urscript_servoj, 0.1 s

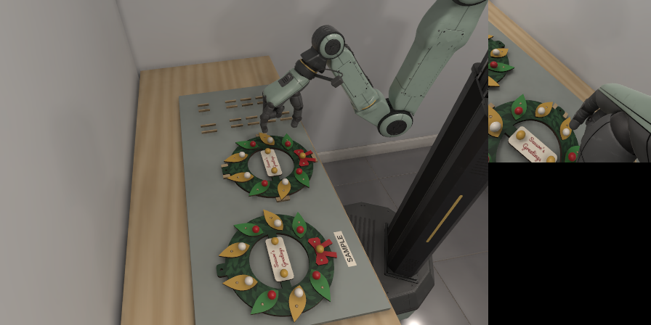R joints -16 2 141 11 -106 -11, 449 166 1019, 2 1 -100, 83 55 2, 48, tips 21 10 149, 20 102 150, 8 52 89, -13 48 80. Torso joints 688. Base. Camera 310 901 1636, 23 -65 -72, -95 -30 -3
servoj([-0.2814, 0.0275, 2.4681, 0.1956, -1.8479, -0.1872])
rq_move(150)
set_thumb([0.021, 0.010, 0.149])
set_index([0.020, 0.102, 0.150])
set_middle([0.008, 0.052, 0.089])
set_ring([-0.013, 0.048, 0.080])
set_torso([0.688])
set_base([0.000, 0.000, 0.0000])

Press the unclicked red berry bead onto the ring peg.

servoj([-0.2407, 0.0608, 2.5086, 0.2062, -1.9392, -0.1923])
rq_move(149)
set_thumb([0.021, 0.011, 0.149])
set_base([0.000, 0.000, 0.0001])
